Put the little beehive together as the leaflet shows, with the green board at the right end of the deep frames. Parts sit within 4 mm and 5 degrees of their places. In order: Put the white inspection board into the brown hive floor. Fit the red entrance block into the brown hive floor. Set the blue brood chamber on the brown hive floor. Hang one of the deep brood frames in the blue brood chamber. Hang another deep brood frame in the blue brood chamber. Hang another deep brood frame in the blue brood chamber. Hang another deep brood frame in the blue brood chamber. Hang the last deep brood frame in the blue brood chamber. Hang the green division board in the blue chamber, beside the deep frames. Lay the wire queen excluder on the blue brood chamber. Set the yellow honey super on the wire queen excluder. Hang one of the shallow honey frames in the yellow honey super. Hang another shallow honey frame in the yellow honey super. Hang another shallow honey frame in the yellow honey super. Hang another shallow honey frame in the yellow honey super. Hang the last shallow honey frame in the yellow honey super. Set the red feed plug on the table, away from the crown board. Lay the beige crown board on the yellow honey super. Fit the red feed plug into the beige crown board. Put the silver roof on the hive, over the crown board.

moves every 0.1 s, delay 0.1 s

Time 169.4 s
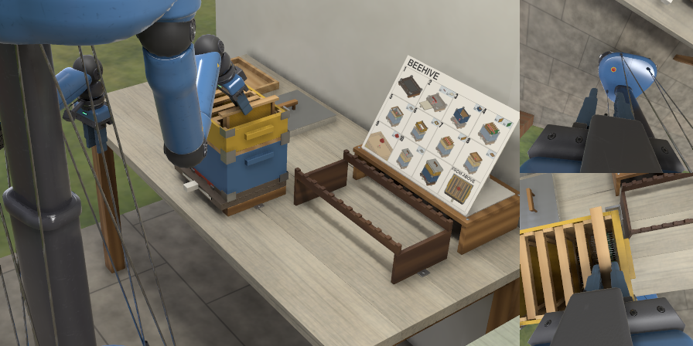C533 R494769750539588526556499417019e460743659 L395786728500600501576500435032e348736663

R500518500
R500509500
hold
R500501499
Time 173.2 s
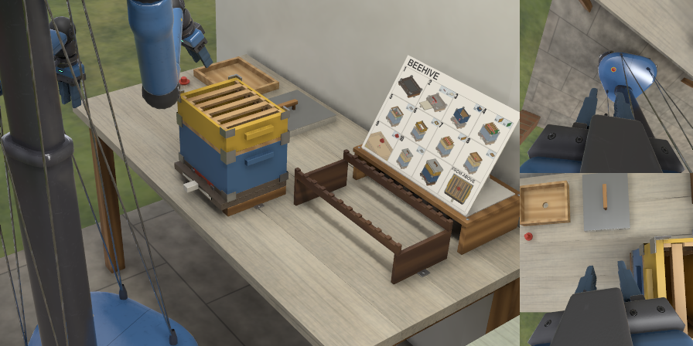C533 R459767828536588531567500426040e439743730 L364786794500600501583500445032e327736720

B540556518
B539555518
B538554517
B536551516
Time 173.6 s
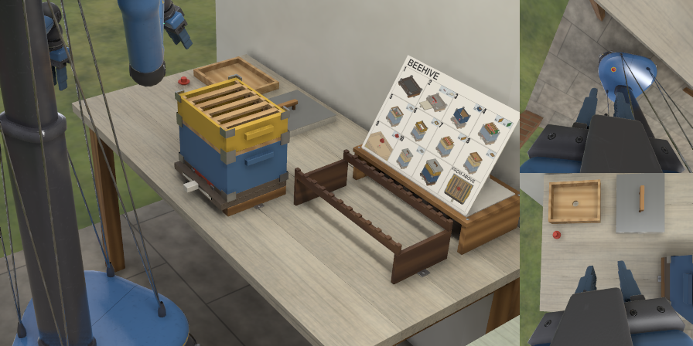C533 R442767860534588533571499429040e427743762 L348786821500600501586500450032e315736745

B533547515
B530543514
B528539512
B524534511
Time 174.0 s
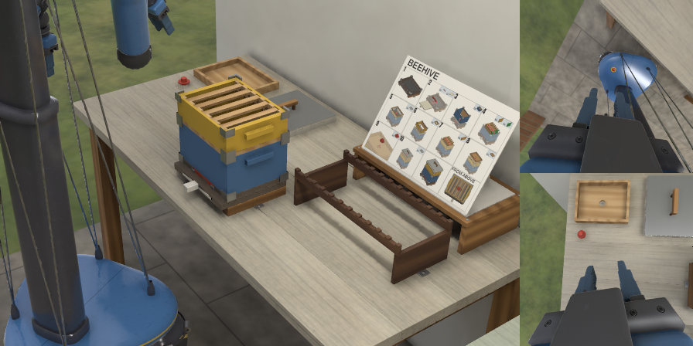C533 R426767886532588535574499433040e415743788 L334786843500600500589500454032e304736766

B520528509
B517523507
B513517506
B508511504
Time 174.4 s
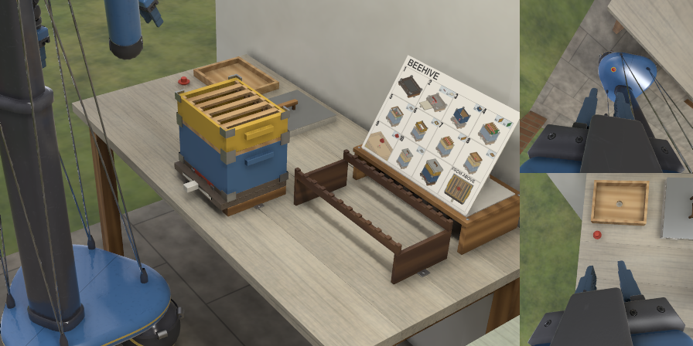C533 R416767901532588536576499435040e407743804 L326786855500600500590500456032e297736779

B503505501
hold
hold
hold
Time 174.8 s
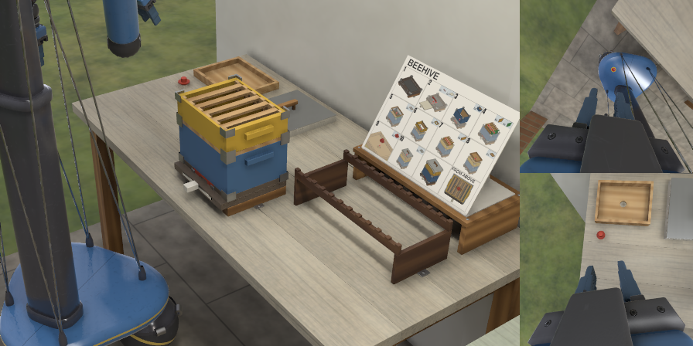C533 R414767903531588536576499435040e405743808 L324786856500600501590500456032e295736782

hold
hold
hold
hold
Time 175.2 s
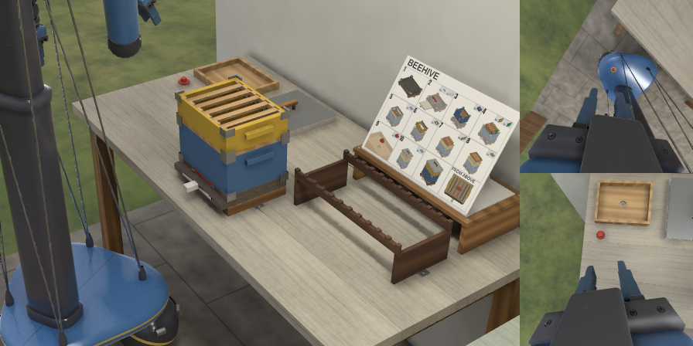C533 R414767903531588536576500435040e405743807 L324786856500600501590500456032e295736782

hold
hold
hold
R500504500e500504500 L500504500e500504500
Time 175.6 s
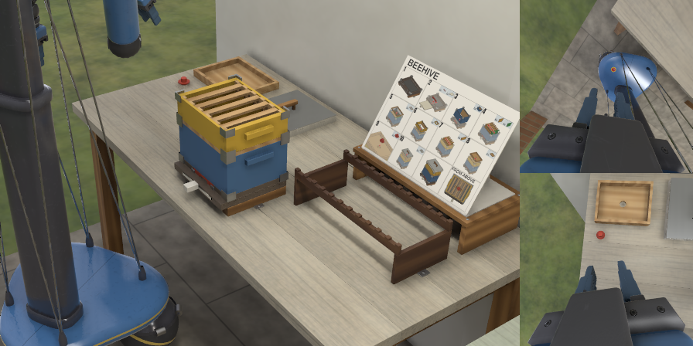C533 R415767903531588536576500435040e405743808 L324786856500600501590500456032e295736782

R500509501e500509500 L500509501e500509500
R500513500e500513500 L500513500e500514500
R500516500e500517500 L500516500e500518500
R500521500e500520500 L500521499e500520500
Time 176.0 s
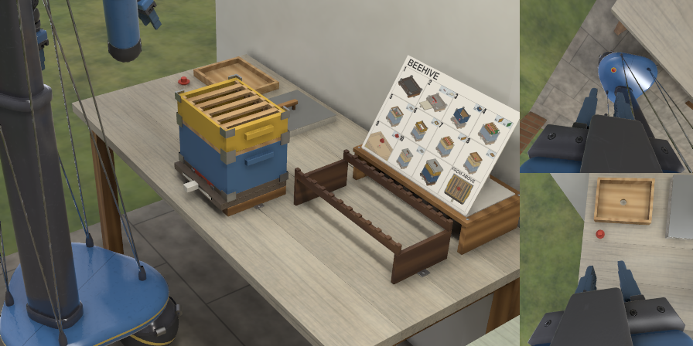C533 R414771903531588536576499435040e405746807 L324791856500600501590500456032e295739782

R500525500e500521499 L500525500e500520499
R500524500e500521498 L500524500e500520499
R500522500e500521499 L500522500e500520500
R500520500e500521500 L500520500e500520500
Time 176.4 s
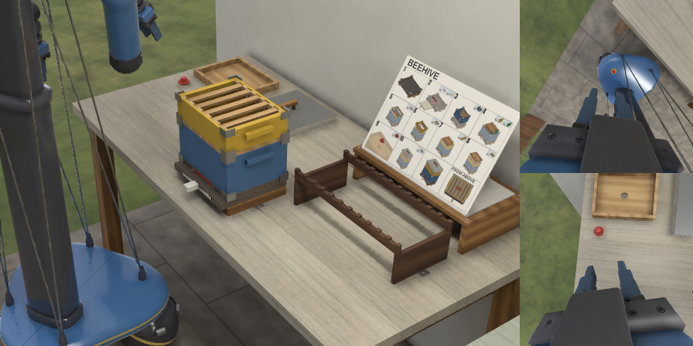C533 R415782903531588536576500435040e405756807 L324801856500600501590500456032e295748782

R500520500e500521500 L500520500e500520500
R500519500e500520500 L500519500e500520500
R500519500e500520500 L500520500e500520500
R500519500e500520500 L500519500e500520500
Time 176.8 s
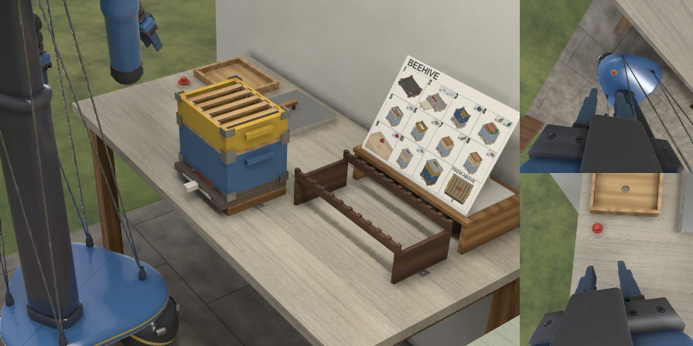C533 R415791903531588536576500435040e405765807 L324810856500600501590500456032e295757782

R500520500e500520500 L500520500e500520500
R500519500e500520500 L500519500e500520500
R500520499e500520500 L500520500e500520500
R500519499e500520500 L500519500e500520500
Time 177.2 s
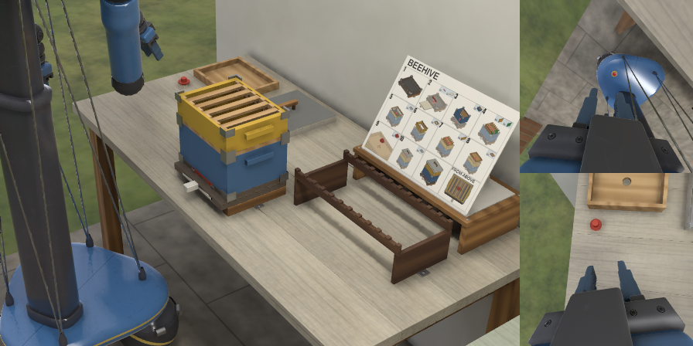C533 R415800903531588536576500435040e405773807 L324819856500600501590500456032e295766782

R500520500e500520500 L500520500e500520500
R500520500e500520500 L500520500e500520500
R500518500e500520500 L500518500e500520500
R500519500e500520500 L500519500e500520500
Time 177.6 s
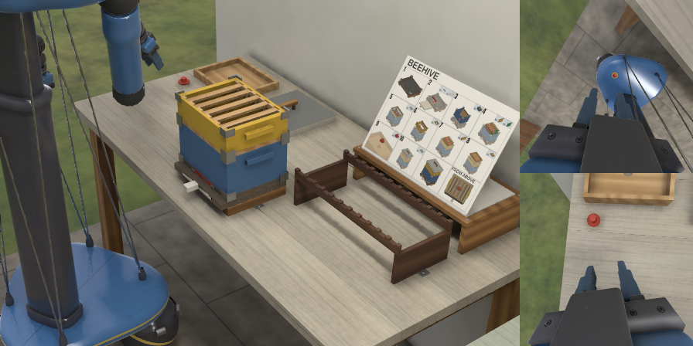C533 R415809903531588536576500435040e405782807 L324828856500600501590500456032e295775782

R500520500e500520500 L500520500e500520500
R500520500e500520500 L500520499e500520500
R500520500e500520500 L500519500e500520500
R500520500e500520500 L500520500e500520500
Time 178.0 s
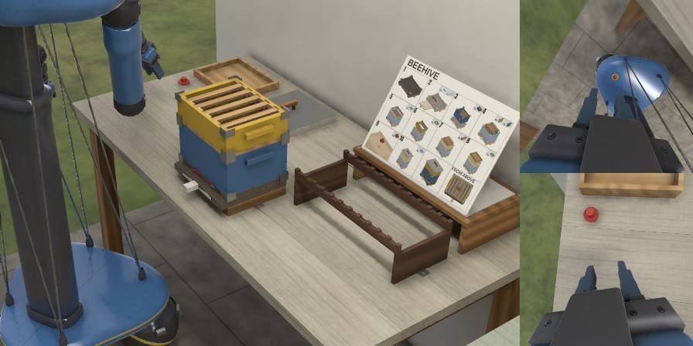C533 R415818903531588536576500435040e405791807 L324837856500600501590500456032e295784782

R500519500e500520500 L500519500e500520500
R500516500e500520501 L500517500e500520500
R500512500e500518502 L500512500e500519500
R500507500e500512502 L500507500e500513500
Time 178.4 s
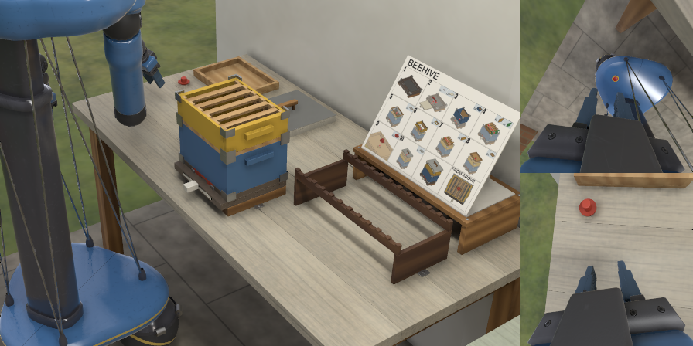C533 R415825903531588536576500435040e405800807 L324845856500600501590500456032e295792782

hold
L500501500
hold
hold
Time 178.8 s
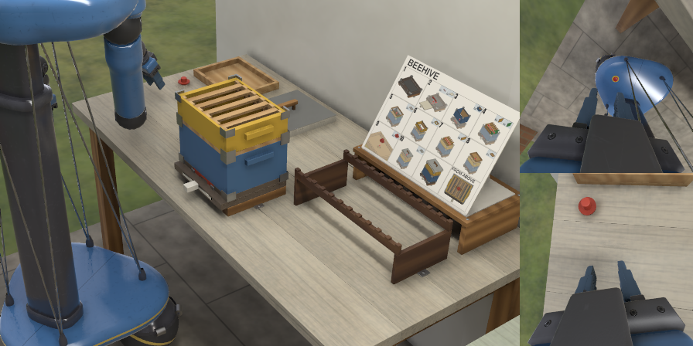C533 R415826903531588536576500435040e405803808 L324846856500600501590500456032e295796782

R501501502
R508500513500503500500
R516499526501506500500
R523500537501508499500
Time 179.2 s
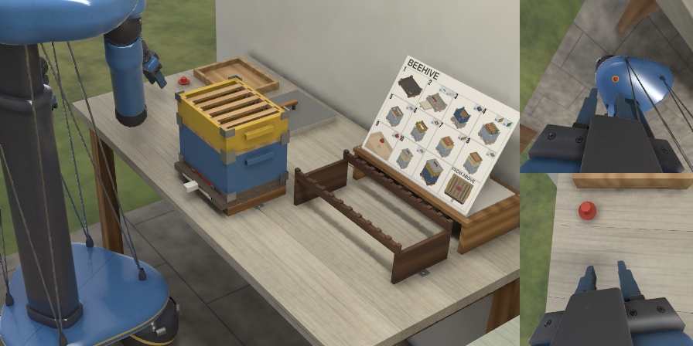C533 R417826907533588535574500432040e405802810 L324846856500600501590500456032e295796782

R528500544501510499500
R529498547501510499500
R528497546501510499500
R525498540501509499500
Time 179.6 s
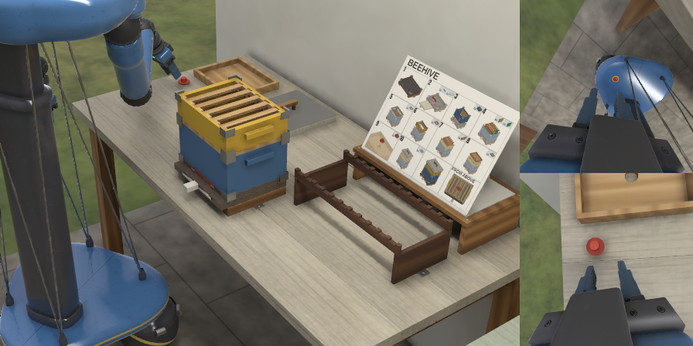C533 R429826926539587531563499422040e408794827 L324846856500600501590500456032e295796782

R519498532501507500500
R511499518
R503499505501501500500
hold
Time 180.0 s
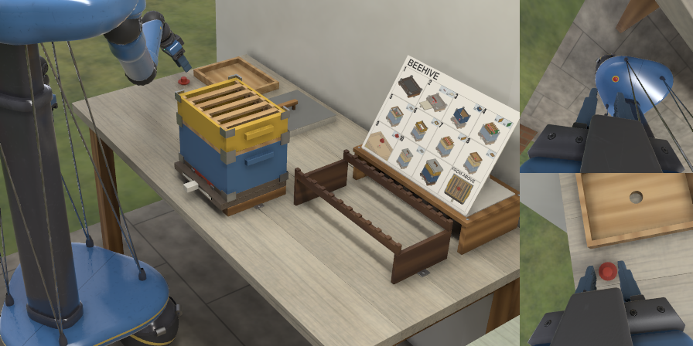C533 R437826937541587528556499417040e410782841 L324846856500600501590500456032e295796782

hold
R500500500
hold
hold
R501501500
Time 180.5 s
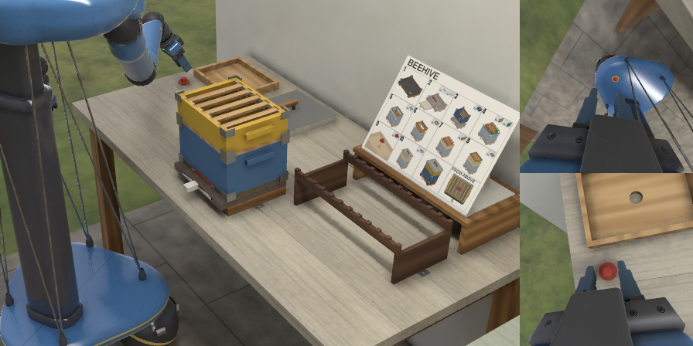C533 R437826937542586528556500417040e410783841 L324846856500600501590500456032e295796782

hold
R500500500
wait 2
R500512501
R499524503
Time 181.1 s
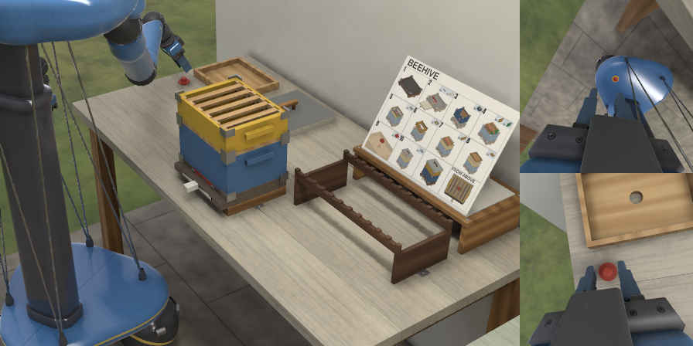C533 R437826937542586528556500417040e410783841 L324846856500600501590500456032e295796782

R499527502
R500523501
R500513500
R500503500
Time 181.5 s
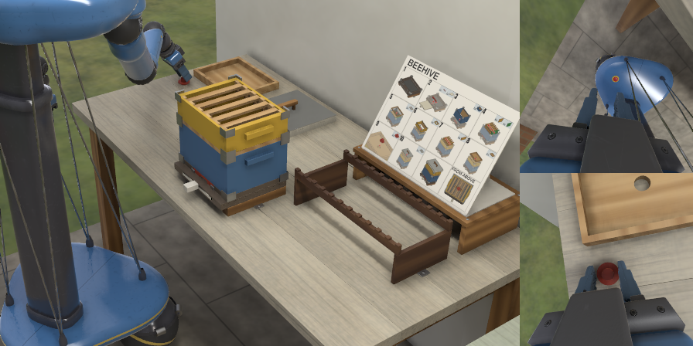C533 R437837938542586528556500417040e410782842 L324846856500600501590500456032e295796782

hold
R500500500500500500460
R500500500
hold
hold
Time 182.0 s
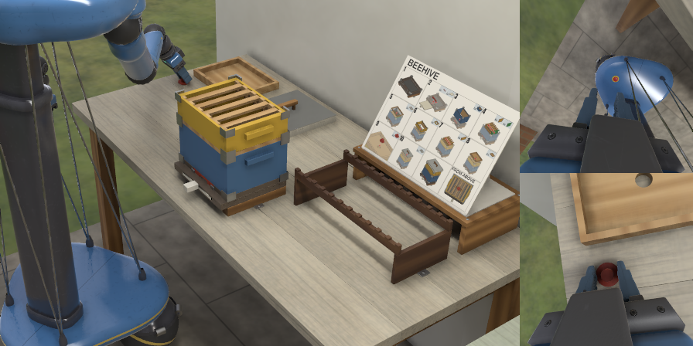C533 R437838938542586528556500417030e410782842 L324846856500600501590500456032e295796782

hold
hold
R500498500
R500489500
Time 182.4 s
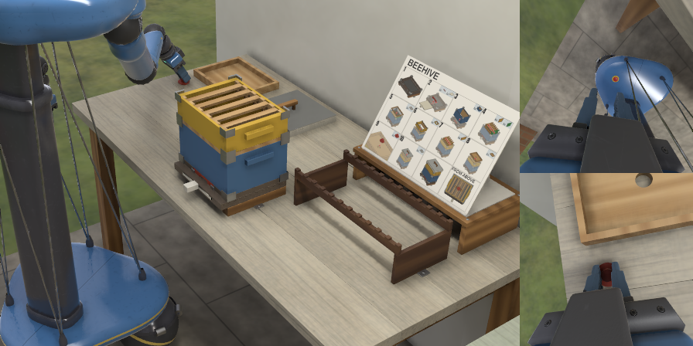C533 R437838938542586528556500417020e410782842 L324846856500600501590500456032e295796782

R500480497
R501478482
R504482465
R506490454
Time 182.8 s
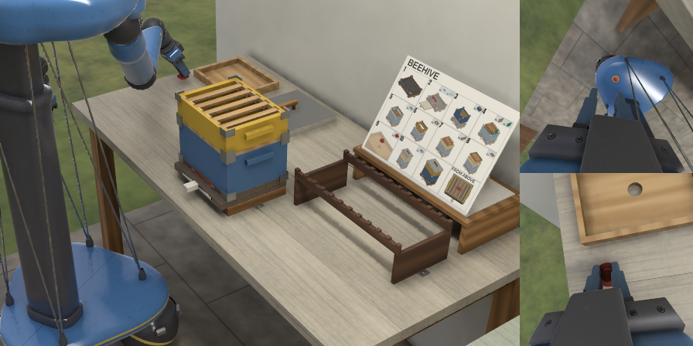C533 R437830933541586528556500417020e410785838 L324846857500600501590500456032e295796782

R506498450
R506501448
R506501448
R505502449
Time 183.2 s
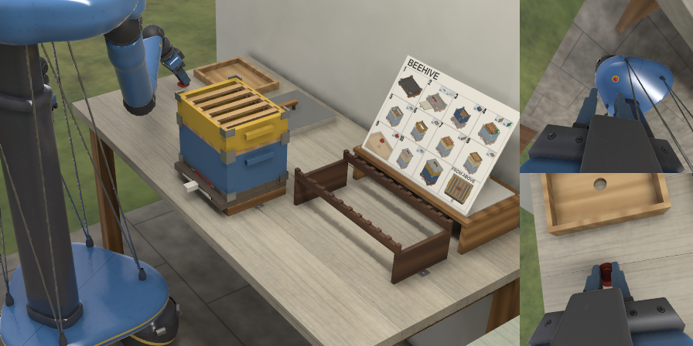C533 R439828911541586529556500417020e411798820 L324846856500600501590500456032e295796782

R505502449
R506501448
R506501448
R506501449
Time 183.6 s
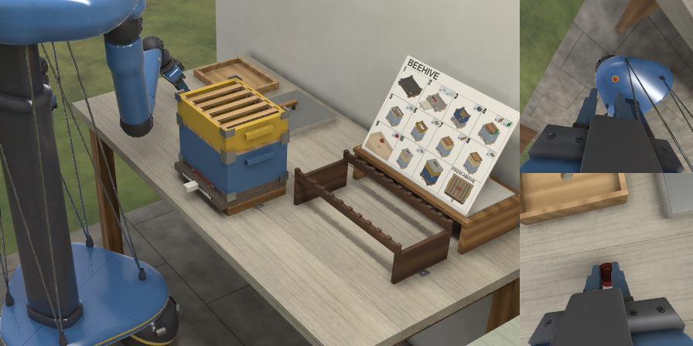C533 R441828889541586529556500417020e411805800 L324846856500600501590500456032e295796782

R506501449
R506502449
R505501450
R504501457
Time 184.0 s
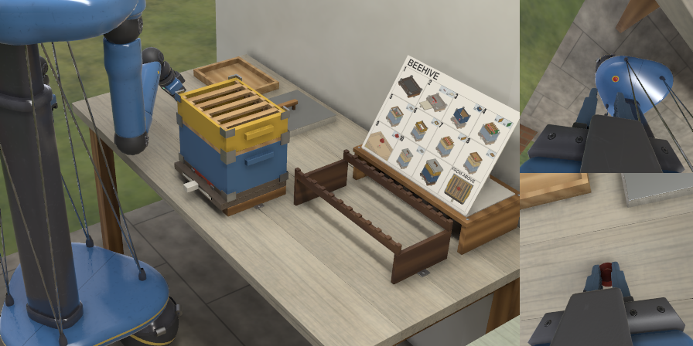C533 R442829866541586528556500417020e409808779 L324846856500600501590500456032e295796782

R504501467
R502500482
hold
hold
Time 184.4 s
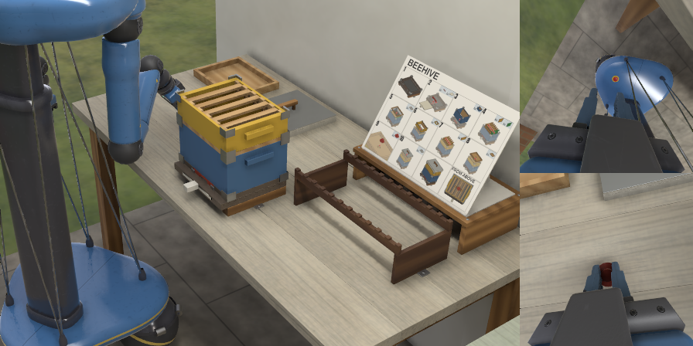C533 R443829854542586528556500417020e407807764 L324846856500600501590500456032e295796782

hold
R500511500
R501520499
R501521499
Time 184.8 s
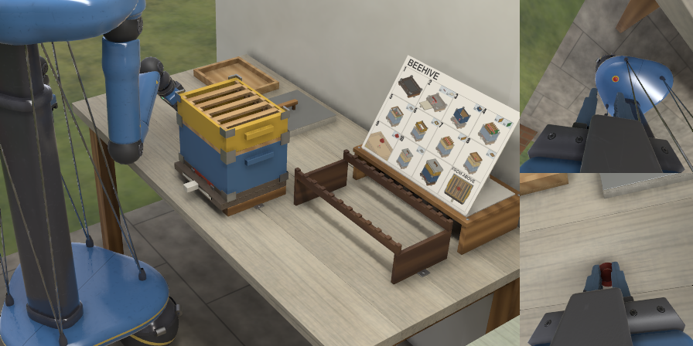C533 R443832855542587528556500417020e407807764 L324846856500600501590500456032e295796782

R500517500501499500500
R500510500
hold
R500501500
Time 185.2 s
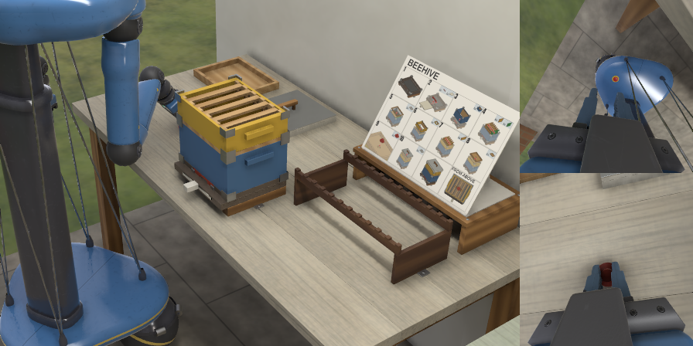C533 R444838854542586529557500418020e406807761 L324846856500600501590500456032e295796782

hold
R500501500500500500512
hold
hold
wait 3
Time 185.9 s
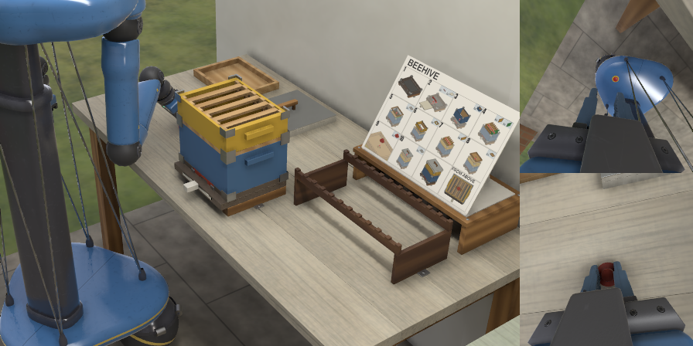C533 R444838854542586529557500418032e406806761 L324846856500600501590500456032e295796782

R500498500
R500486500
R500473502500501501504
R503473510500506504500
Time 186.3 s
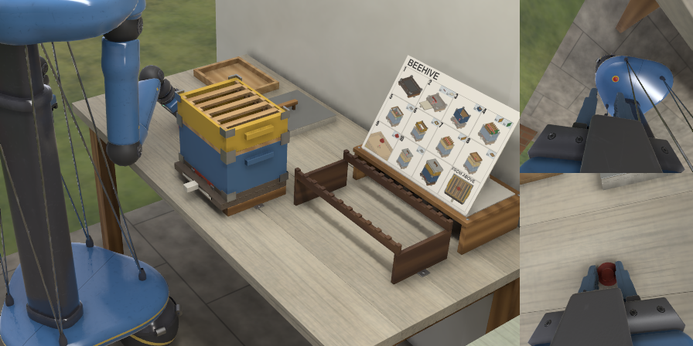C533 R444836854542586529557500418032e406807761 L324846856500600501590500456032e295796782

R505480519501511507500
R507490524501514508500
R507497525501515509500
R507500525501516509500
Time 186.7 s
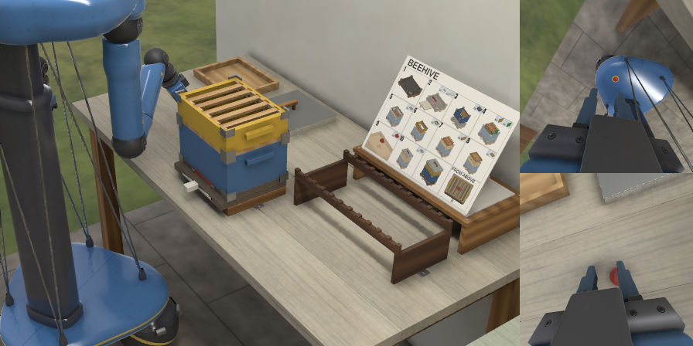C533 R446827861538589525544506410036e409808776 L324846856500600501590500456032e295796782

R507500525501516509500
R506499525502515509500
R506499525502515509500
R507499525501515508500
